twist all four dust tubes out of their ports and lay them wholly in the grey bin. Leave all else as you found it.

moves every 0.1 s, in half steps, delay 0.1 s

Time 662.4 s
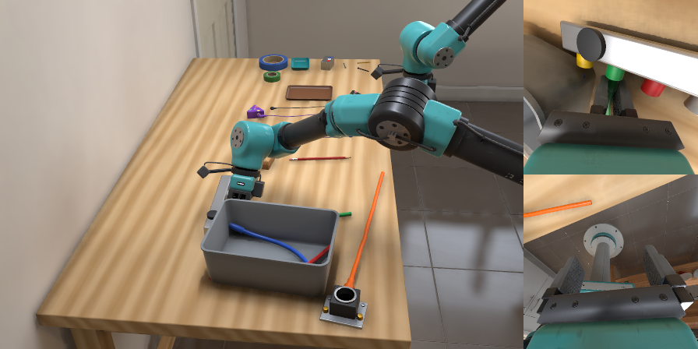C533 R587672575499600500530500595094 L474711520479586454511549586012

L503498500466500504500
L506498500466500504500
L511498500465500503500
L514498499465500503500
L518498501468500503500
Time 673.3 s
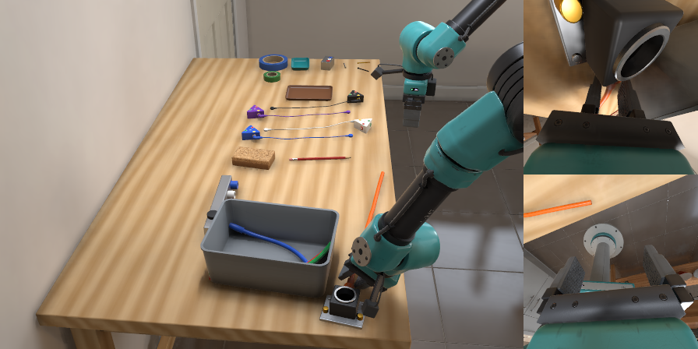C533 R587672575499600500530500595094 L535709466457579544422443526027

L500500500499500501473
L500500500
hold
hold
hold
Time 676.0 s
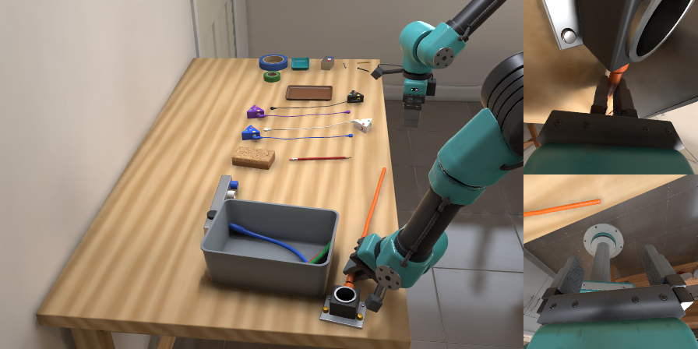C533 R587672575499600500530500595094 L536708472449573546429434524012

hold
hold
L501492501
R500500500 L500480503503500500500
L500468503506500497500
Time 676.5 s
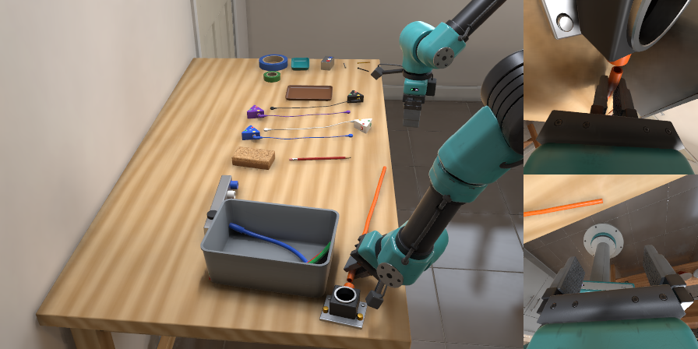C533 R587672575499600500530500595094 L537707473449572547429434524012

L500458503508500497500
L499442504511500497500
L499430507513500495500
L499418507511502494500
L499410507511502494500
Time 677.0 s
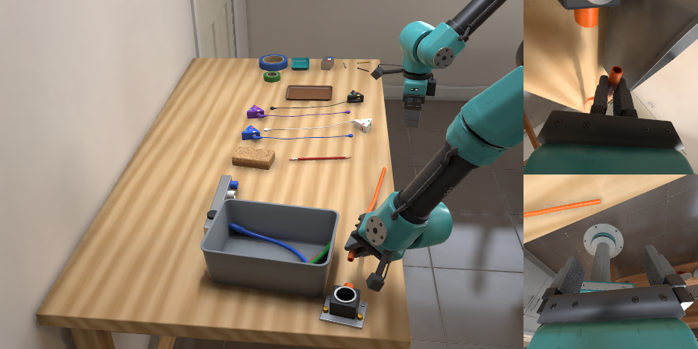C533 R587672575499600500530500595094 L537692474451569554427434518012

L499404504510500495500
L497398506508500497500
L497396506506500497500
L497396506
L499394504500500500500
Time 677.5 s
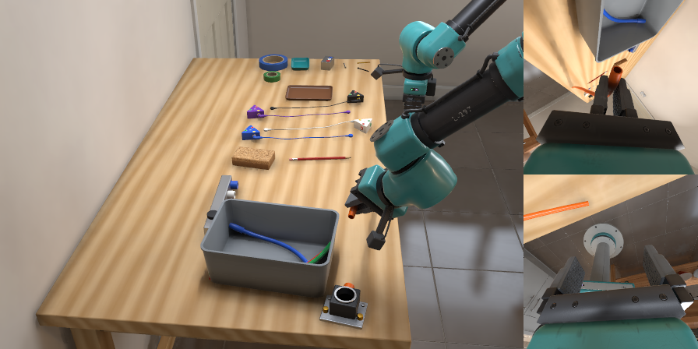C533 R587672575499600500530500595094 L536664475454566559425435514012

L497402503496500502500
L497404503493500505500
L496406504492500506500
L496410502489500506500
L494408500486502506500
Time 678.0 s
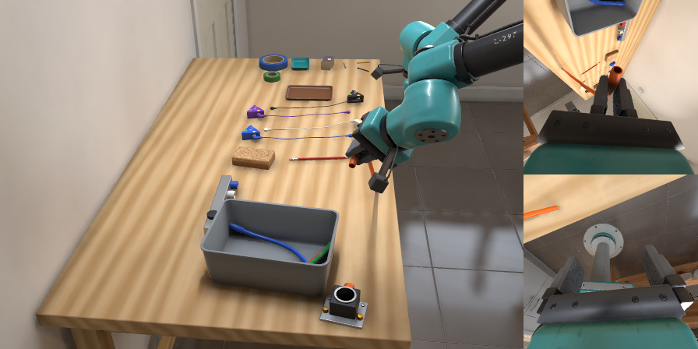C533 R587672575499600500530500595094 L535637477452568556427434518012

L493396499483502509500
L487388499479502511500
L479388497478502512500
L469398493478502512500
L458404486479502511500
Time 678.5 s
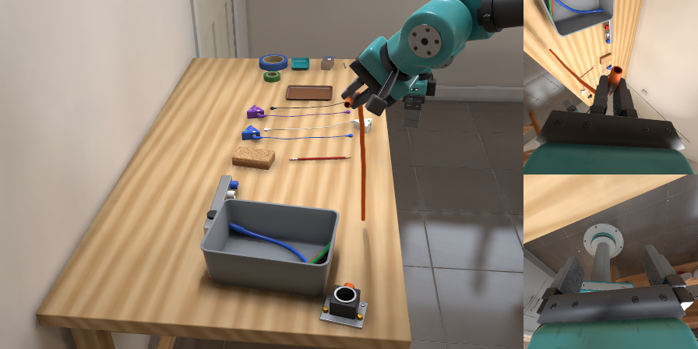C533 R587672575499600500530500595094 L531608476447572544434432533012

L448416482482502511500
L435428478485500508500
L425440475488496508500
L414454472492496506500
L405464467493494505500
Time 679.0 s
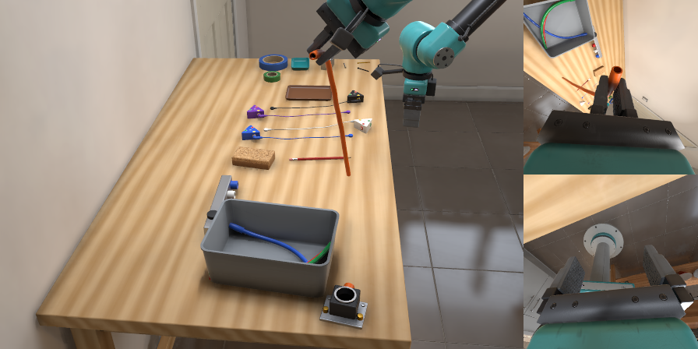C533 R587672575499600500530500595094 L514587471441574533439433542012

L397478464494492503500
L398484463496492504500
L401494466497492503500
L412498468499492501500
L424500473499494501500
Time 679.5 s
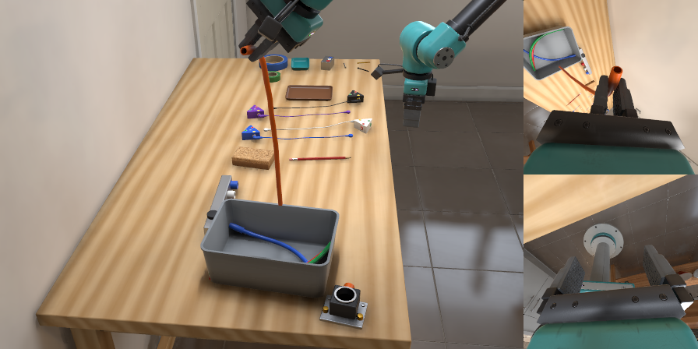C533 R587672575499600500530500595094 L486582461438574526438433541012

L435500476499494504500
L447502481
L457500485499496501500
L471500490
L480500492
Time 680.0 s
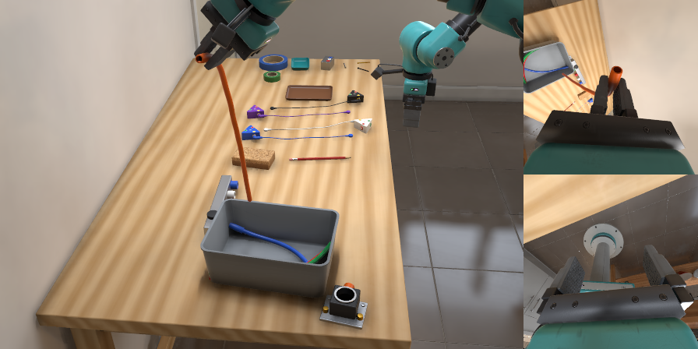C533 R587672575499600500530500595094 L471582455436573522437433539012

L490500496
hold
hold
hold
hold
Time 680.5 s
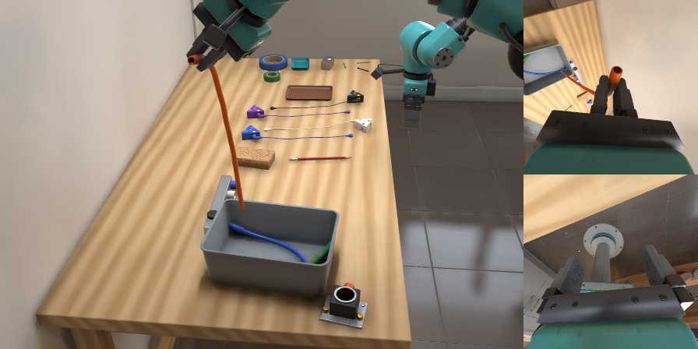C533 R587672575499600500530500595094 L469582454435573522437433539012

hold
hold
hold
hold
hold
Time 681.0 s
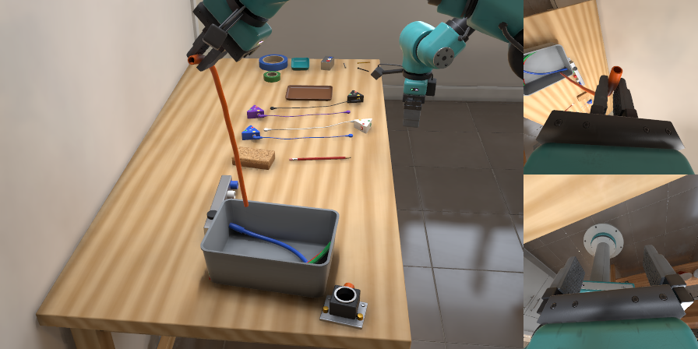C533 R587672575499600500530500595094 L469582455436573522437433539012

hold
hold
hold
hold
hold
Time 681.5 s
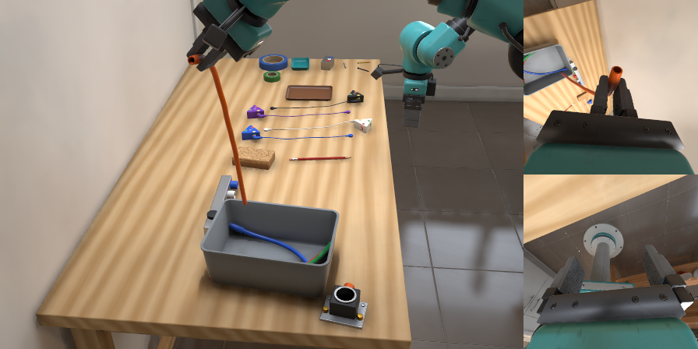C533 R587672575499600500530500595094 L469582455436573522437433539012

hold
hold
hold
hold
hold
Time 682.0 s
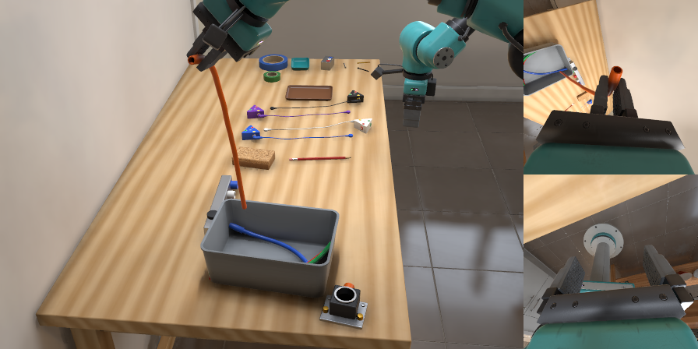C533 R587672575499600500530500595094 L469582455436573522437433539012

hold
hold
hold
hold
hold
